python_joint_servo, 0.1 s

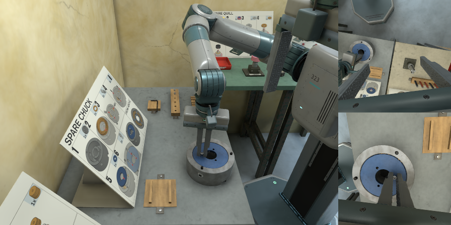R joints 113 16 -108 99 -69 76 15, 569 -14 79, 0 1 -100, 88 -47 0, 9. L joints 145 32 -110 83 133 -107 49, 527 222 414, 0 0 -100, 0 100 0, 128. Torso joints 596. Base. Camera 846 473 648, -25 -76 -59, -95 32 0
right.servo_j([1.978, 0.288, -1.883, 1.736, -1.210, 1.327, 0.265])
right.gripper.move(0.009)
left.servo_j([2.524, 0.565, -1.917, 1.447, 2.328, -1.872, 0.859])
left.gripper.move(0.128)
torso.move(0.596)
base.move(0.000, 0.000, 0.000)

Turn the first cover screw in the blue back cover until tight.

right.servo_j([2.050, 0.261, -1.978, 1.735, -1.140, 1.252, 0.920])
right.gripper.move(0.000)
left.servo_j([2.526, 0.563, -1.916, 1.442, 2.329, -1.876, 0.857])
torso.move(0.594)
